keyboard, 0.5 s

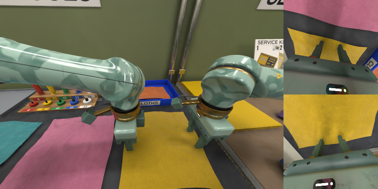R 175 295 174, 0 100 0, -5 0 100, 46. L -38 295 168, 0 100 0, -6 0 100, 47. Base. Head -6 36. Camera 317, 0 58 81, 100 0 0

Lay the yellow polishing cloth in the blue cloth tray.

R> f7 L> f8
